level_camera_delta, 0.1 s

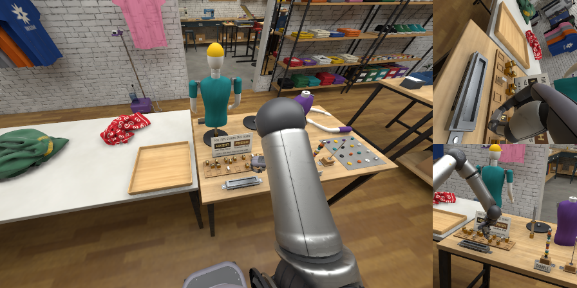R 187 581 391, 8 98 19, -92 0 40, 7, tips 14 25 105, 13 52 106, 6 38 53, -8 35 48. Camera 663, 0 72 70, 100 0 0

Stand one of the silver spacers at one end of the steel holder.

R468500490473532517493t501519494i502482493m500500500r499501499
